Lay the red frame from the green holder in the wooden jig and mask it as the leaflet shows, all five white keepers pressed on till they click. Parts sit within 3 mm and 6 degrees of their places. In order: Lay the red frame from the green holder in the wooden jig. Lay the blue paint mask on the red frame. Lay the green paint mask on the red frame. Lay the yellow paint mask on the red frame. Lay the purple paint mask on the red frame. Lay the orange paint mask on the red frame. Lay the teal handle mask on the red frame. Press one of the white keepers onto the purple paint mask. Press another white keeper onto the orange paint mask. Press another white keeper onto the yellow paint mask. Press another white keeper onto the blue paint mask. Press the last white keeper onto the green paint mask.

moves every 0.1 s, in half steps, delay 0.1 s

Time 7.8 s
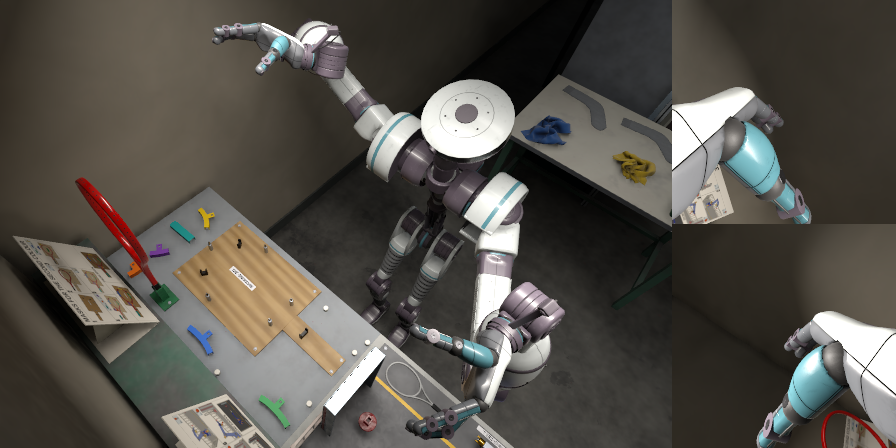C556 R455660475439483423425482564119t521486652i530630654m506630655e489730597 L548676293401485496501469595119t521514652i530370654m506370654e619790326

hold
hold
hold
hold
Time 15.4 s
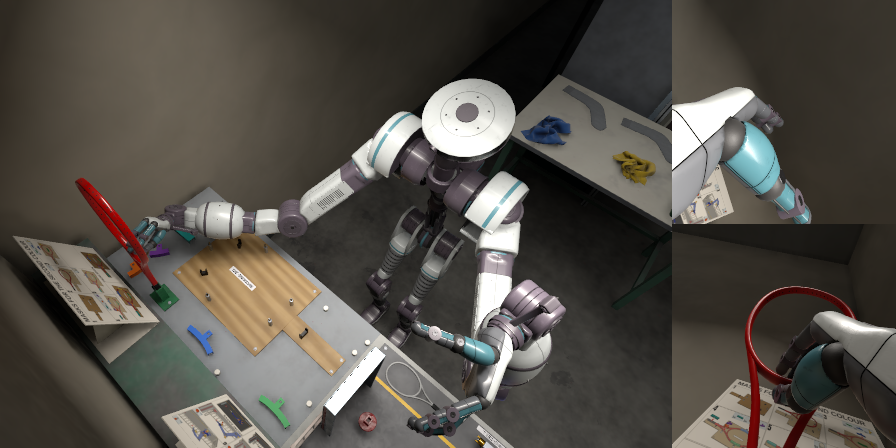C556 R356815426471501404500400499015t522542653i530578655m506577655e478846484 L548676294401485496501469595119t521514652i530370654m506370654e619790326

R500502500t500505500
Rt500505500m500499500
Rt500504500
Rt500504499i500495499m500498499
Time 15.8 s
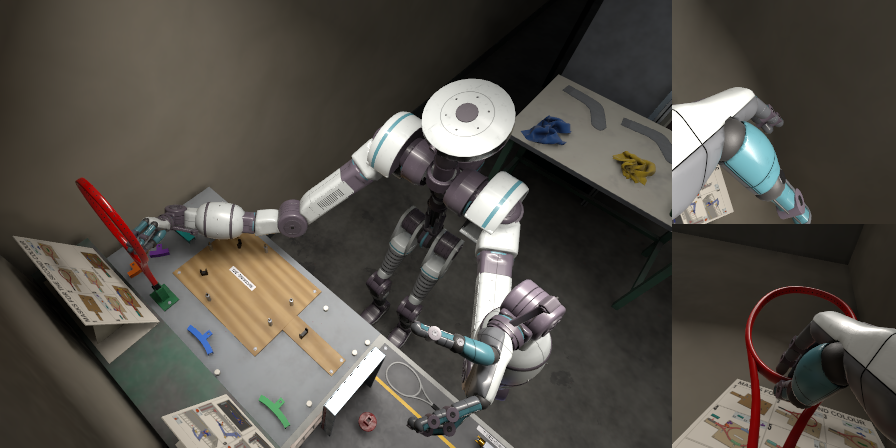C556 R356815426471501404500400499011t521547654i530578655m506578655e478846484 L548676294401485496501469595119t521514652i530370654m506370654e619790326

Rt502514494i500487496m500494497
Rt503524490i500481494m500490496
Rt503527488i499480492m500489495
R500496500m501490496
R500476500
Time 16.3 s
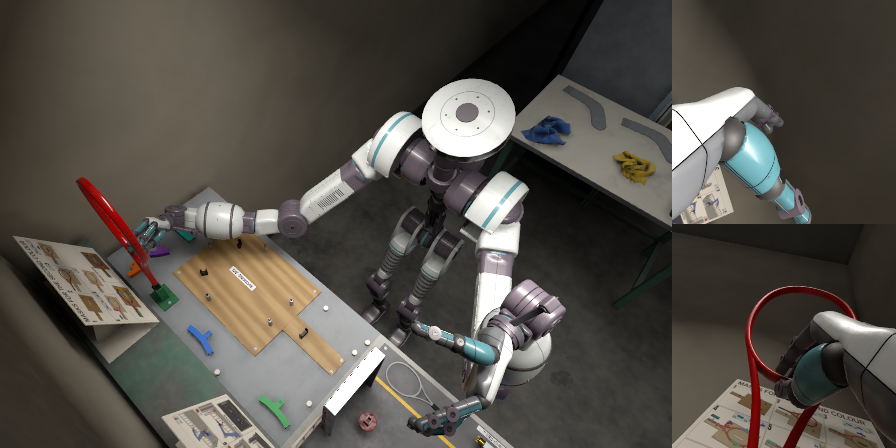C556 R356815426471500404500400500007t521549653i529576655m505576654e478846484 L548676294401485496501469595119t521514652i530370654m506370654e619790326

R500448500e497498503
R500428500i500482494
R501424502
R502424501
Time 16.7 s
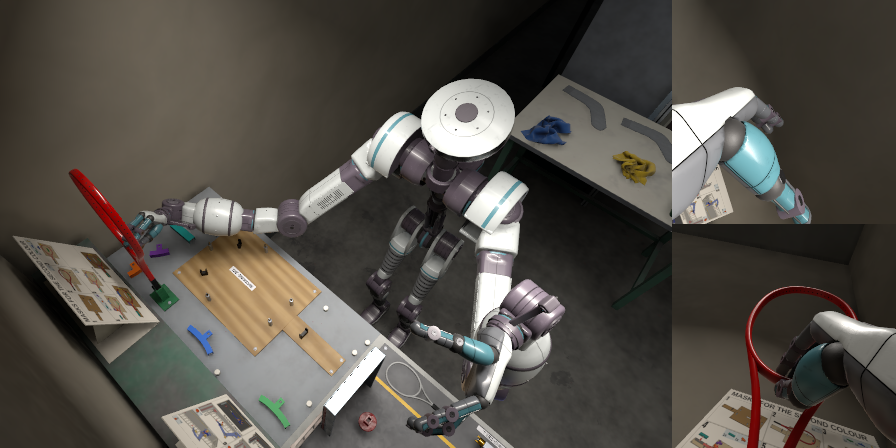C556 R356806426471501404500400499007t521548653i529575654m506576654e478845484 L548676294401485496501469595119t521514652i530370654m506370654e619789326

R502428501502500499500
R513444500514502492500
R525462501527506486500
R549494502534514482500
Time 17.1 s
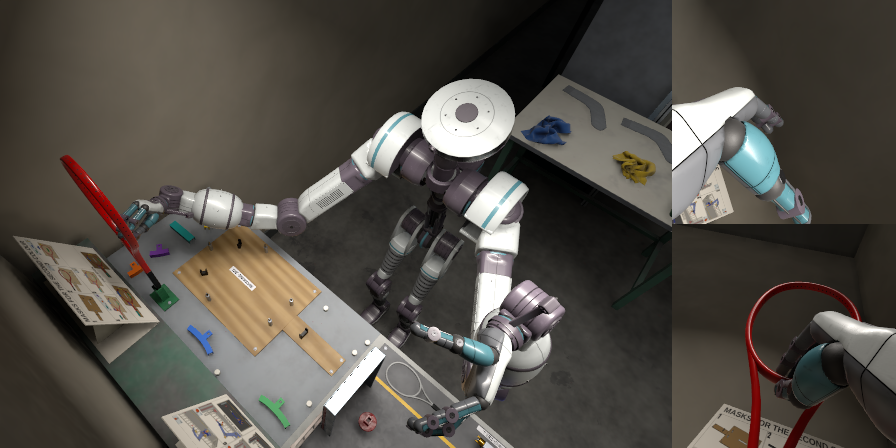C556 R357791426471506405497400495007t521548653i529575655m506576654e477845485 L548676294401485496501469595119t521514652i530370654m506370654e619790326

R567520501535522477500
R580544497533526476500
R586552496529528477500
R590560493524530476500e586570531
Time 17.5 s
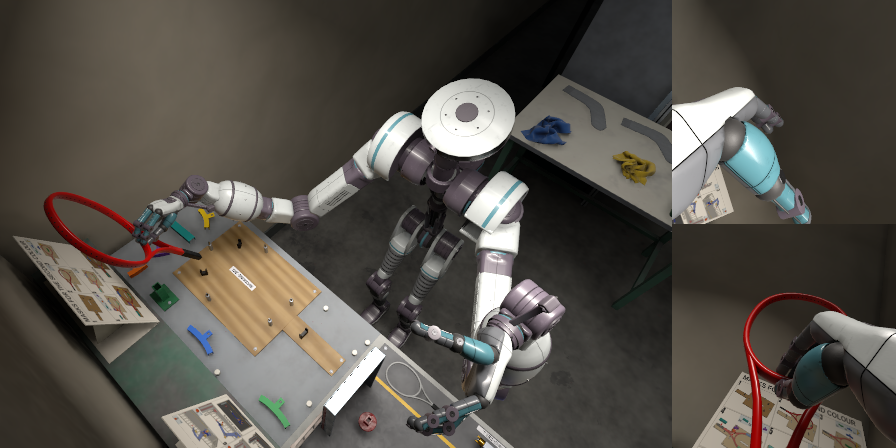C556 R372797425460539417475408469007t521549653i529576655m506576654e488859500 L548676294401485496501469595119t521514652i530370654m506370654e619790326

R589564491520530475500e596564486
R589570491517532474500e602558464
R590572493517536472500e595550489
R590578494516538470500e584542517
